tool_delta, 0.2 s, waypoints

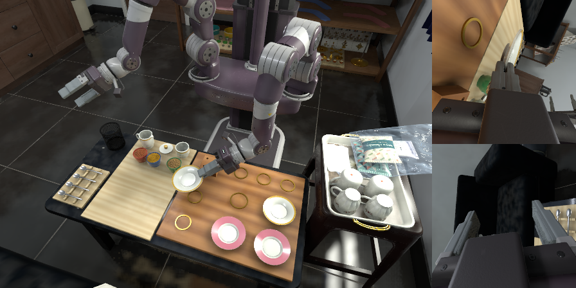R -476 505 687, -80 34 -50, -2 81 58, 85. L -54 716 534, -86 44 -25, -42 -90 -12, 3. Base. Camera 822, -1 73 69, 100 1 0

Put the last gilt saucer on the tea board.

R500500500500500500500 L524476453500510496497 B500500500
